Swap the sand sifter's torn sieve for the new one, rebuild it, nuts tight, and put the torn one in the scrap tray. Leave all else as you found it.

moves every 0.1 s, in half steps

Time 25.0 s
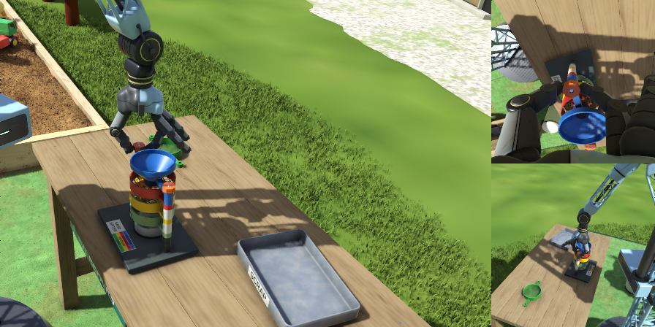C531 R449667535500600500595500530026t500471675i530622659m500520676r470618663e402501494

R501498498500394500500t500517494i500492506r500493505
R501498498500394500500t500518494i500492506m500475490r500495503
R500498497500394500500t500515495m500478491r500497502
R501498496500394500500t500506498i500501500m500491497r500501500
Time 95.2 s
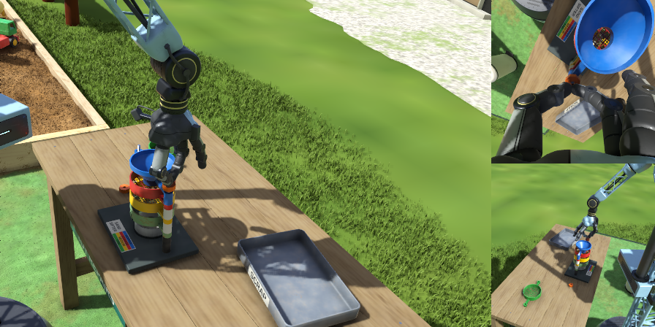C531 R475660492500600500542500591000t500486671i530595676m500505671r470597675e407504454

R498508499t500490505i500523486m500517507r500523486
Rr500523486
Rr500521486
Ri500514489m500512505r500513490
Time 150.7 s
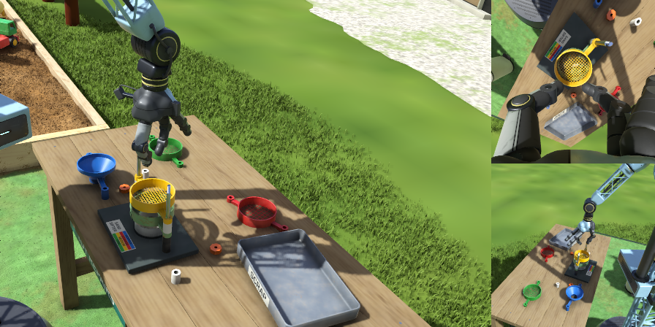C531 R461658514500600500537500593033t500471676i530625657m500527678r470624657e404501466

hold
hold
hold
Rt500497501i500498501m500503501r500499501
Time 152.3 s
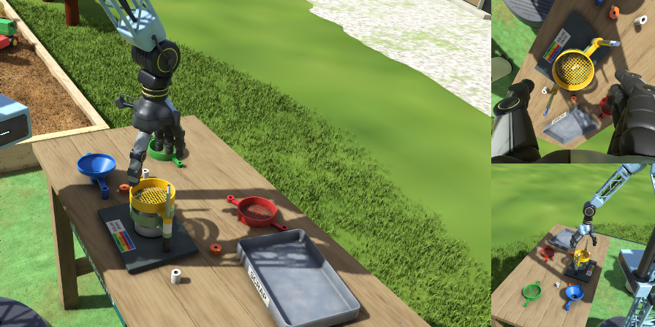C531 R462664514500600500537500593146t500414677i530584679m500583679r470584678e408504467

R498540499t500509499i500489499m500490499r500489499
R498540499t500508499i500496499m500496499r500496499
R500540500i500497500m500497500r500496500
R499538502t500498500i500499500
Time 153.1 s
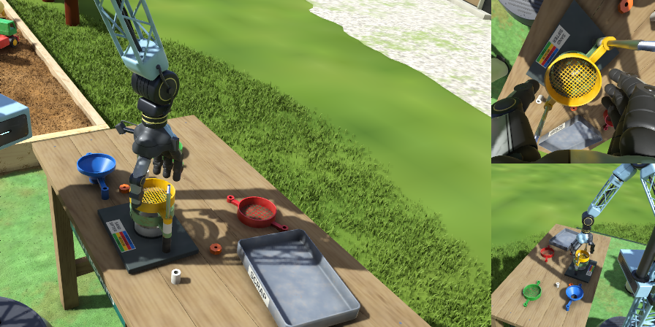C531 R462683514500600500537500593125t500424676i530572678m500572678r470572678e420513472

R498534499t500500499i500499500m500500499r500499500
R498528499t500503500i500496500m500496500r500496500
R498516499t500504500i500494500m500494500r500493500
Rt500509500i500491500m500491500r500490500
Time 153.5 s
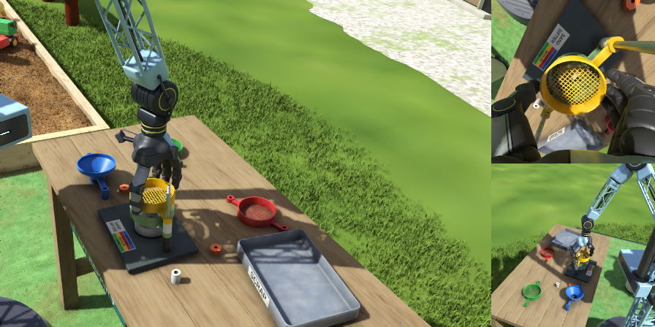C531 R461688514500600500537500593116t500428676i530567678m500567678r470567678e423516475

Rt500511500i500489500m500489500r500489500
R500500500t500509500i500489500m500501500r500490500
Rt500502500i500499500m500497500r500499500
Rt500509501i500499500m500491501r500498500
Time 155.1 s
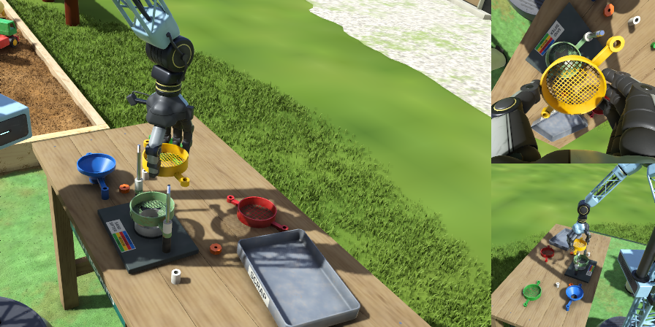C531 R470666521499600500527500596108t500433676i530558678m500565678r470558678e413507468

R554590547501484498500
R551588548501482498500
R551588548501482498500
R553590546500482497500
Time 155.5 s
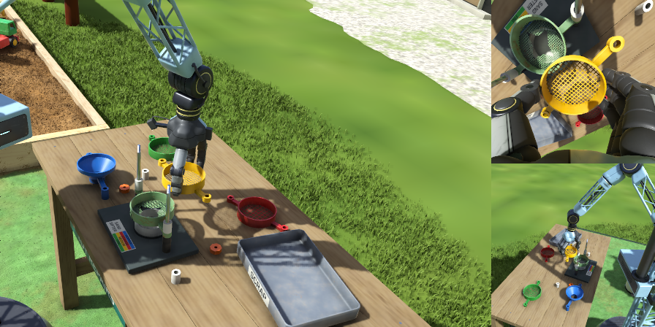C531 R481685532499600500515500599108t500433676i530558678m500565678r470558678e431524475

R553588546500482497500
R553588546500482497500
R551590545501482498500
R537588534501488498500
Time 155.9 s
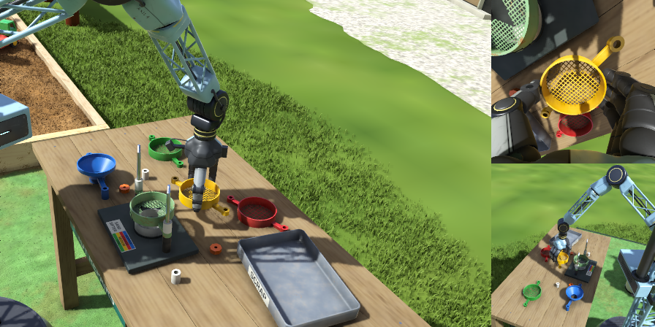C531 R492704541499600500502500600108t500433676i530559678m500565678r470558678e444543483

R522582520501492498500
R511558509
R503534502
R500518500
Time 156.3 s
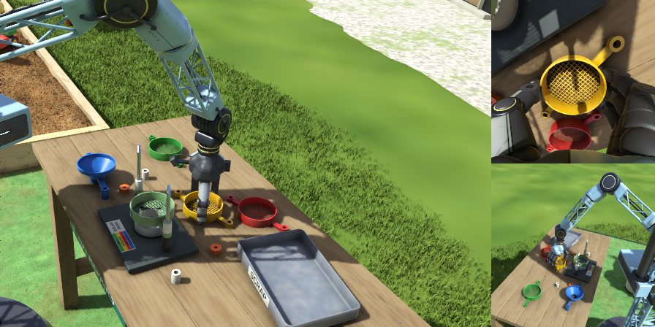C531 R494715543499600500499500600108t500433676i530558678m500565678r470558678e450555487

R498512499
hold
hold
R498506499t500519500i500494500r500494500
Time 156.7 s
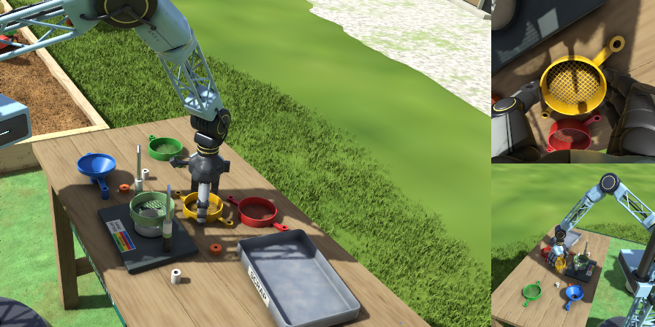C531 R494716543500600499499501600108t500433676i530559678m500565678r470558678e450555488

Rt500512502i500500501m500488502r500500501
Rt500498504i500522500m500502504r500522500
Rt500484503i500546492m500512503r500546492
Rt500475499i500558480m500523499r500559480
Rt500477497i500543480r500538485
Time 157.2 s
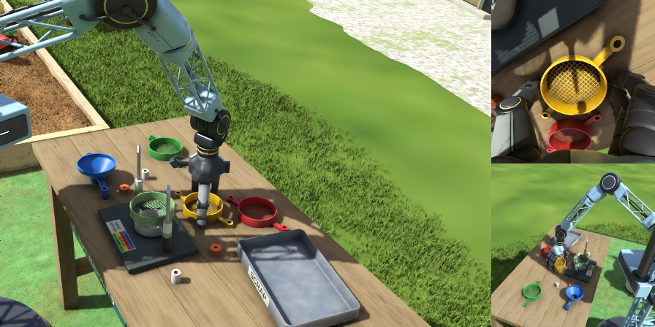C531 R494716543500600501499499600131t500421679i530599673m500576681r470599673e450555487

Rt500488497i500524485r500522487
Rt500495499i500510492m500506499r500509494
Rt500496499i500504497r500508494
R500498500t500500499i500503498m500498500r500505496
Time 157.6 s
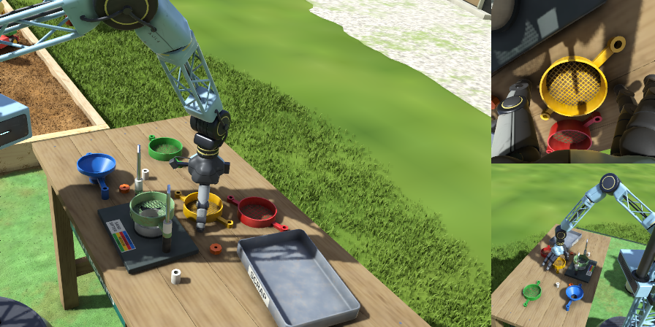C531 R494716543500600500499500600152t500408676i530623658m500591678r470622659e450555487

R500488500t500505499m500493500
R500476500t500509500m500490500
R500470500t500510499m500490499r500501499
R500468500t500510500m500490500
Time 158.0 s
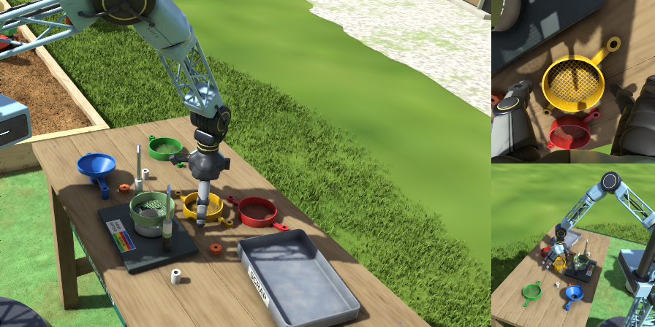C531 R494712543500600500499500600141t500416676i530625657m500580678r470624657e449553486

R500466500t500509500m500489500
R500460500t500508500m500489500
R498456499t500506500m500489500e488474486
R497458498t500506500m500489500e488474486
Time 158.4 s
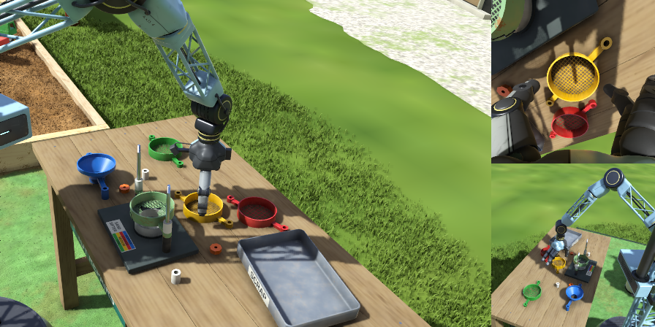C531 R494704543500600500499500600119t500426676i530625657m500567678r470625657e446547484

R496460499t500507499m500489500e487474487
R494462501t500508499m500488500e485474490
R491462498t500508499m500488500e485474490
R492462497t500509500m500488500e485474490
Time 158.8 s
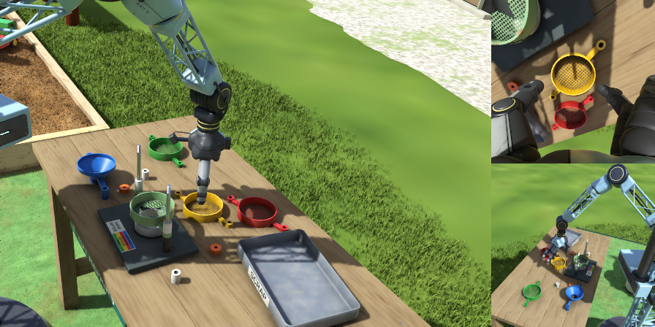C531 R493696543500600500499500600097t500434676i530625657m500554678r470625657e443541482

R490464497t500509500m500488500e485474490
R488466499t500509500m500488500e485474490
R487466497t500510500m500490500e483474492
R485466496t500510500m500495500e483474492
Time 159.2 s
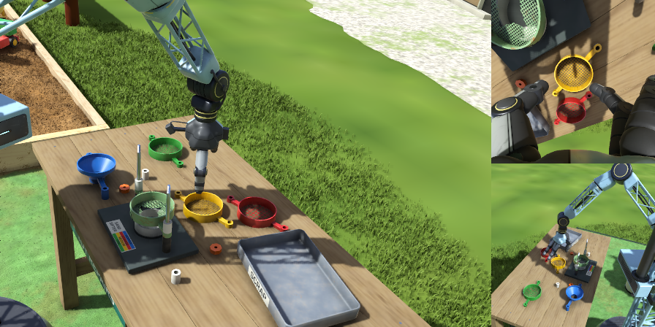C531 R490688543500600500499500600074t500443676i530625657m500540678r470625657e439535480

R484468498500504500500t500509500m500497500e483476489
R484468498500508503500t500510500m500498500e485478486
R482470496502514507500t500511500e486482482
R481472495505520509500t500502500m500496499
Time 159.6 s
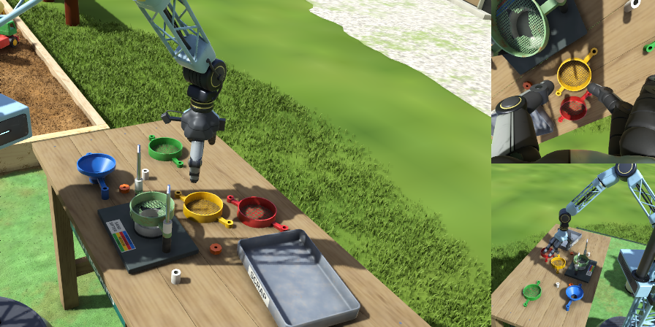C531 R487681542498600501505499600060t500454676i530625657m500537678r470625657e436530477

R479472494507524511500t500507499i500497502m500487497r500496504
R478472493507524511500t500502500i500499500m500501500r500499500
R475474493504524511500t500505500i500500499m500503501r500500499
R475476493504524511500i500502498r500502498
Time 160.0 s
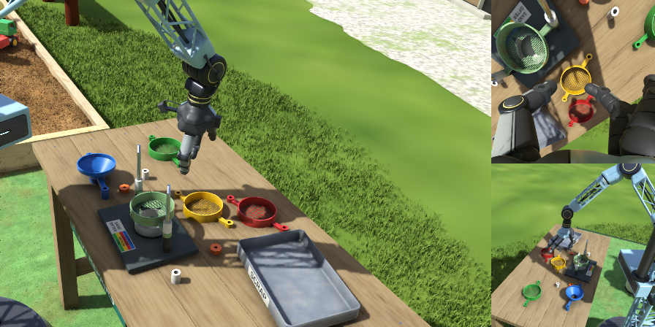C531 R482675541492599506523496597053t500458676i530623658m500534678r470622658e433527472

R472476496507522511500
R472478493507522511500
R471478492505524509500
R468478493505524509500
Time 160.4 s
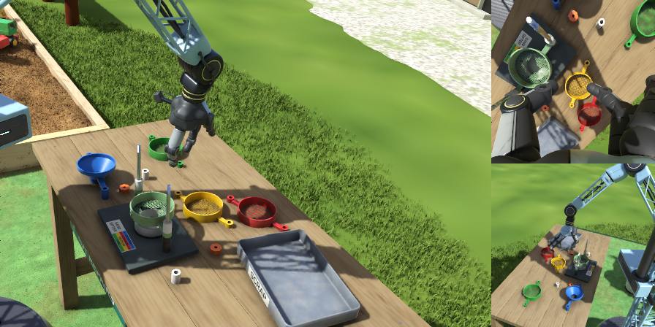C531 R476671540486598512540494591053t500460676i530625657m500536678r470625657e429523467

R467480494507524511500
R466482491506524512500
R466482491506522512500
R463480492505522509500
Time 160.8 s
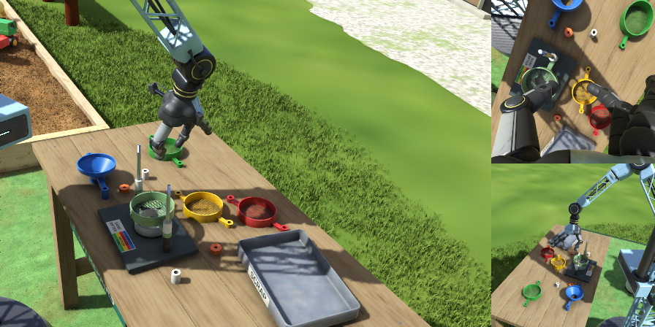C531 R468666538482596519556494583053t500460676i530625657m500536678r470625657e425519462

R463480492505524509500
R463480492507524511500
R465482493507524511500
R465480490506522512500
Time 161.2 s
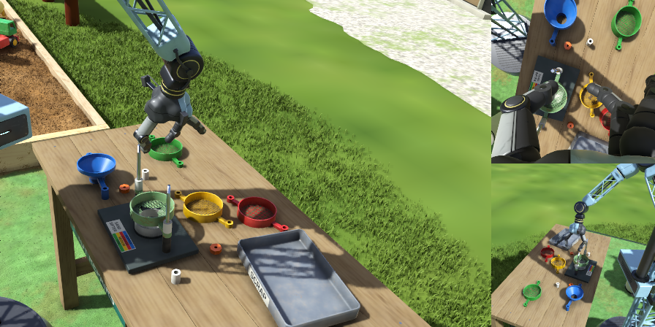C531 R461662537480594527570495571053t500460676i530625657m500536678r470625657e420514457

R463480492506522512500
R463482492505524509500
R465484493505524509500
R467488494505522509500
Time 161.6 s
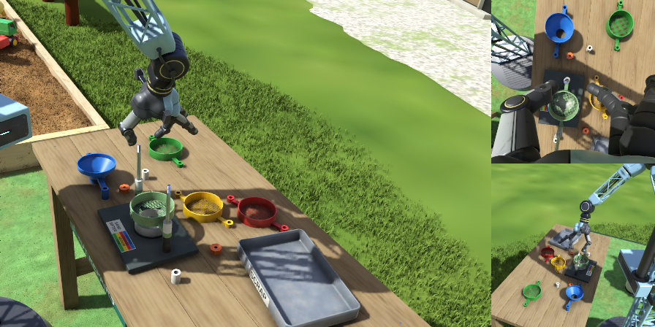C531 R453658535479592534582498557053t500460676i530625657m500536678r470625657e414510452

R477500494504514508500
R488510496503508505500
R493510499
hold
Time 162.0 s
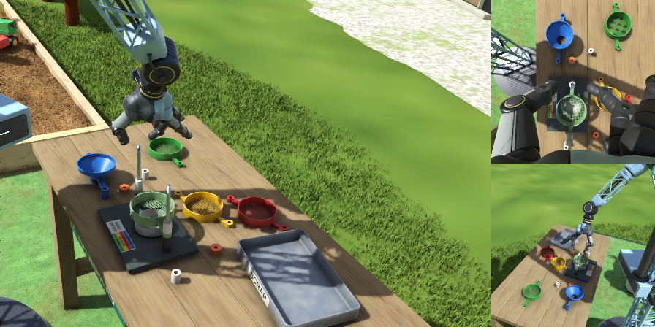C531 R449659534478590538586500551053t500460676i530625657m500536678r470625657e413511450

R500500500
hold
hold
hold
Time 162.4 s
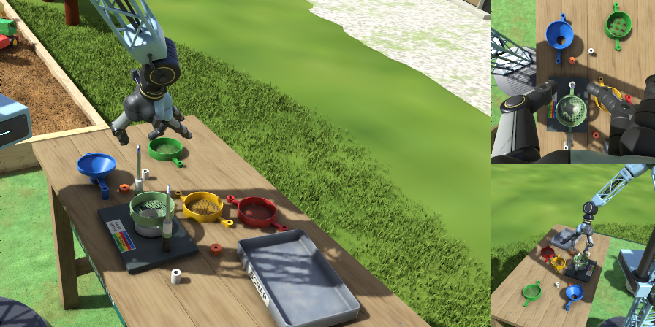C531 R449659534478590538586500551053t500460676i530625657m500536678r470625657e414511449

R500520500t500502500m500498500
R502542501t500505500m500495500
R502566501t500508500
R500580500t500505500m500495500
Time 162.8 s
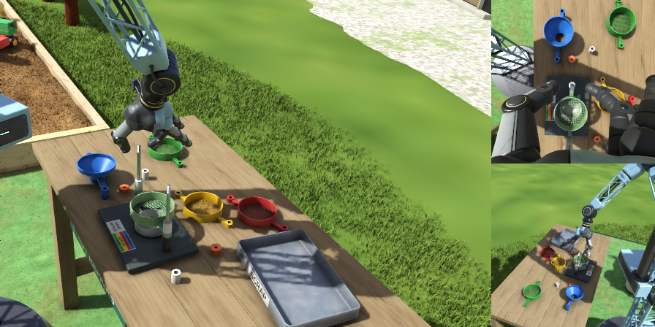C531 R450667535477590538586500551046t500464676i530625657m500533678r470625657e420516450

R500586500t500505500m500495500
R501586498t500501500m500499500
R498580499t500505499i500498502m500493498r500498502
R498570499t500501500i500500501m500498500r500500501
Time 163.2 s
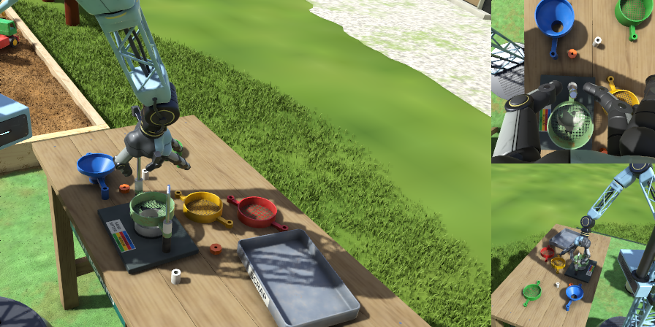C531 R450686535477590538586501551038t500468676i530624657m500529678r470624657e432528451

R500550500t500504500m500495500
R500532500t500506501m500494501
R500516500t500510500m500491500
Rt500510500m500495500r500501499
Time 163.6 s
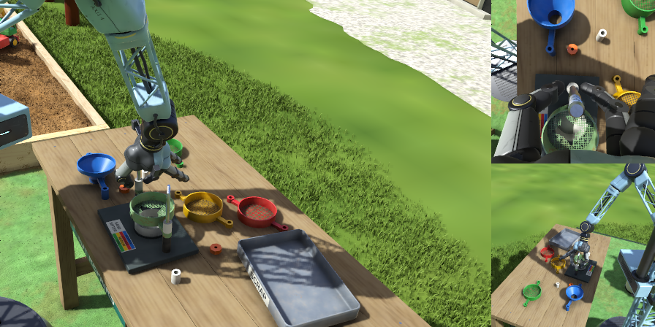C531 R450694535477590538586500551028t500472676i530625657m500523678r470624658e436534453

Rt500505500m500495500
Rt500501500m500499500
Rt500504498i500498502m500490496r500499500
Rt500510496i500494505m500482493r500496503
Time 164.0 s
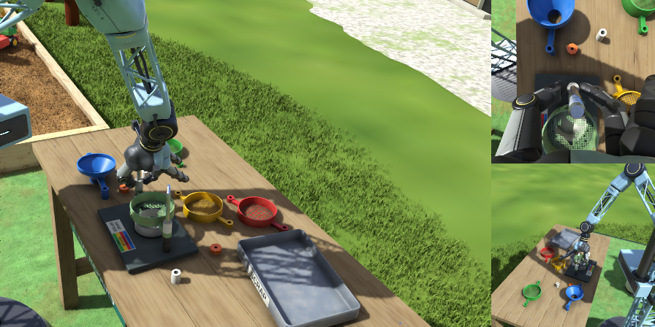C531 R450694535478590538586500551019t500477676i530624657m500520678r470623659e436534453

R500496500t500514494i500493506m500478490r500493506
R500476500i500492506r500493505
R500452500t500514495i500492506r500494504
R498426499i500492506m500479492r500495504
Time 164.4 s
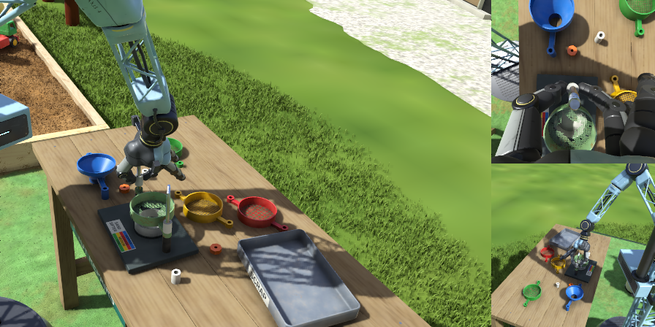C531 R450689535478590538586500551016t500478675i530615665m500518677r470612667e433530452

R500412497i500492505r500492505
R498404499500498500500i500492505r500492505
R500402500i500492505r500495503
R500402500i500492505m500479491r500496502
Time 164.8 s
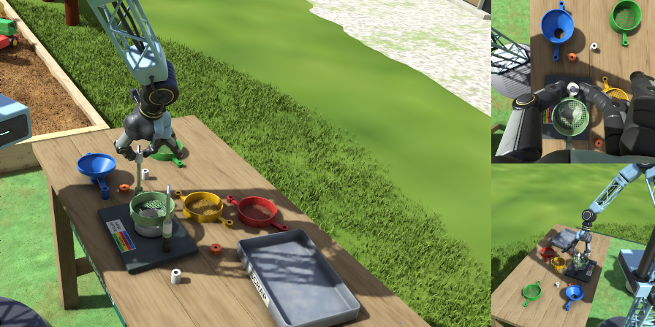C531 R449669535478590538586499551016t500479675i530606671m500518678r470604672e421516451

R502408501i500492504r500496502
R504432511
R507468523r500496502
R514518544i500496501
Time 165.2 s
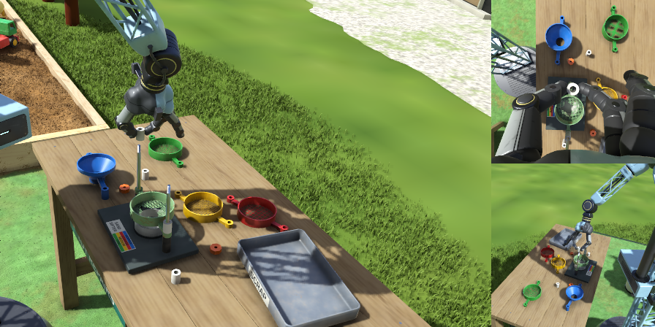C531 R450655537478590537586500551016t500479675i530598675m500518678r470601674e412509452

R519558560
R520578569i500497501r500497501
R518580568500502500500
R518582562
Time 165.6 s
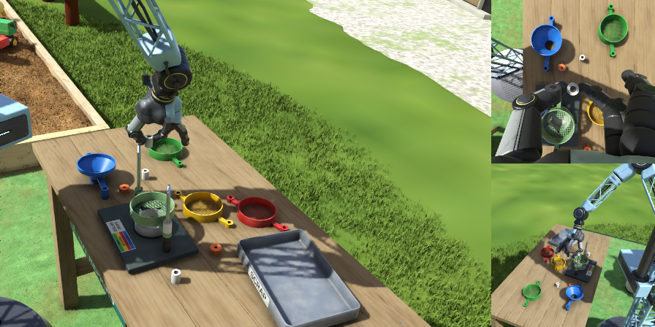C531 R454670551477590538586501551016t500479675i530594676m500518678r470597676e427521461

R518586558r500498501
R516592551
R511594544
R509598535
